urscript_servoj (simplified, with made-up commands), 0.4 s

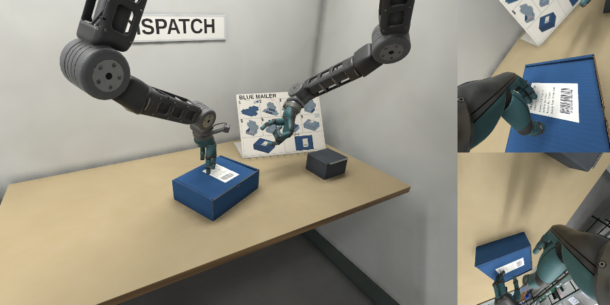R joints 24 33 -64 68 97 -71 116, 328 -89 180, -16 96 -23, -59 -28 -76, 32, tips 15 15 125, 15 79 125, 6 43 74, -10 40 66. L joints -14 31 -45 97 -6 -46 41, 254 147 103, -22 7 -97, -94 27 23, 51, tips 15 -15 124, 24 -81 125, 6 -79 126, -10 -40 66. Torso joints 686. Base. Camera -604 257 577, 88 -18 -43, -21 -98 0
right: servoj([0.4119, 0.5703, -1.1205, 1.1941, 1.6934, -1.2417, 2.0188])
right: rq_move(170)
right: set_thumb([0.015, 0.015, 0.125])
right: set_index([0.015, 0.079, 0.125])
right: set_middle([0.006, 0.043, 0.074])
right: set_ring([-0.010, 0.040, 0.066])
left: servoj([-0.2444, 0.5401, -0.7900, 1.6877, -0.1019, -0.7983, 0.7179])
left: rq_move(120)
left: set_thumb([0.015, -0.015, 0.124])
left: set_index([0.024, -0.081, 0.125])
left: set_middle([0.006, -0.079, 0.126])
left: set_ring([-0.010, -0.040, 0.066])
set_torso([0.686])
set_base([0.000, 0.000, 0.0000])

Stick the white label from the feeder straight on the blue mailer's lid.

right: servoj([0.4102, 0.5725, -1.1209, 1.1973, 1.6934, -1.2413, 2.0204])
right: set_thumb([0.015, 0.014, 0.124])
right: set_index([0.015, 0.080, 0.126])
right: set_middle([0.006, 0.044, 0.074])
left: servoj([-0.2644, 0.5174, -0.7967, 1.6801, -0.1384, -0.8118, 0.7321])
left: rq_move(122)
left: set_index([0.023, -0.080, 0.125])
left: set_ring([-0.010, -0.040, 0.065])
set_base([0.000, 0.000, -0.0003])
